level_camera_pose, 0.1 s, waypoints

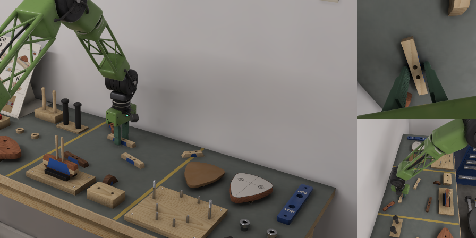R -168 883 1747, 0 100 0, -58 0 -81, 32. Base. Camera 883, 2 41 91, 100 -4 0
R458721687500600500442500419032 B500500500

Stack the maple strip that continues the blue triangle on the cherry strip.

R458721686500600500442500419000
